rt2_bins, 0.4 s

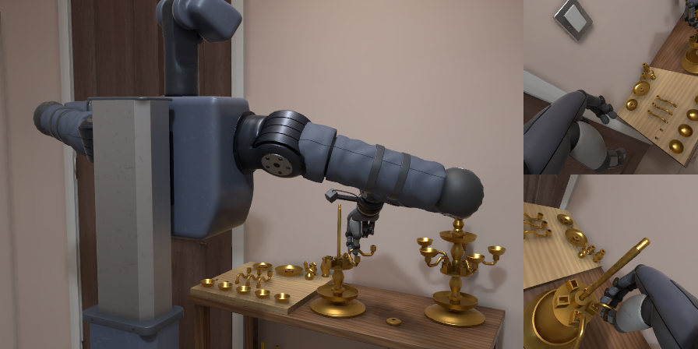R 492 -239 166, 8 7 -99, 87 49 10, 2, tips 15 38 124, 24 56 125, 6 56 125, -10 43 56, -22 41 51. L 460 220 343, 0 0 -100, -86 50 0, 47, tips 15 -16 124, 24 -78 126, 7 -77 125, -10 -40 66, -22 -39 59. Base. Camera -876 -654 529, 89 45 -12, 45 -89 0

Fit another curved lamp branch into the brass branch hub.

0 114 125 129 128 128 35 255 128 128 128 128 127 127 128 128 128 128 128 128 128 128 128 128 128 128 128 128 128 130 128 128 128 128 128 128 128 128 128 128 128 128 128 128 128 128 128 128
